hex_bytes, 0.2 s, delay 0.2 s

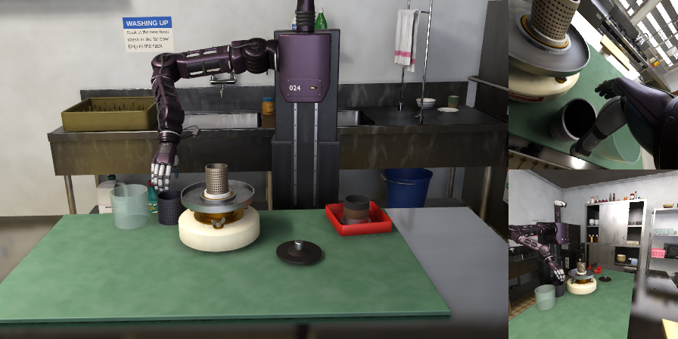R -256 471 1284, 0 100 0, -14 0 -99, 81, tips 12 -17 100, 18 94 101, 3 94 102, -10 96 99, -23 91 84. Base. Camera 601, -1 32 95, 100 2 0

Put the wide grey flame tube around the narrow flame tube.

800800800800800800000800800800800800800800800800800800800800800800800800800
